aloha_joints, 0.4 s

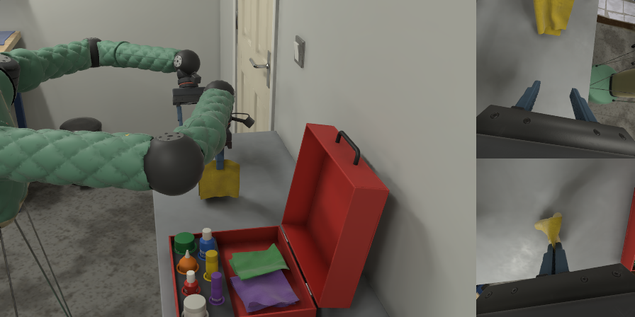R joints 96 30 -97 107 -86 85 -108, 714 -6 124, 0 0 -100, 8 -100 0, 2. L joints 73 66 -71 120 106 -71 -40, 658 248 145, 0 -53 -85, -100 0 0, 59. Torso joints 604. Base. Camera 532 -1376 831, 15 88 -45, 99 -17 1
[1.281, 1.160, -1.238, 2.089, 1.846, -1.238, -0.704, 0.53, 1.679, 0.530, -1.692, 1.875, -1.505, 1.478, -1.886, 0.02, 0.604, 0.000, 0.000, 0.000]

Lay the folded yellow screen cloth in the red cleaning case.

[1.281, 1.160, -1.238, 2.088, 1.846, -1.239, -0.704, 0.53, 1.699, 0.538, -1.675, 1.868, -1.481, 1.501, -1.878, 0.03, 0.603, 0.000, 0.000, 0.000]
